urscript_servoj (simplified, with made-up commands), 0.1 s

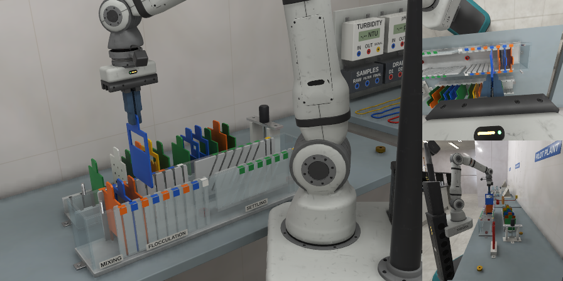R joints 9 1 111 0 69 41, 455 -61 1107, 0 0 -100, 76 65 -1, 3. Torso joints 461. Base. Camera 138 931 1422, 14 -93 -35, -99 -13 -7
servoj([0.1516, 0.0097, 1.9360, -0.0040, 1.1992, 0.7121])
rq_move(248)
set_torso([0.461])
set_base([0.000, 0.000, 0.0000])

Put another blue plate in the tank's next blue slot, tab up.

servoj([0.1519, 0.0200, 1.9729, -0.0031, 1.1455, 0.7121])
rq_move(255)
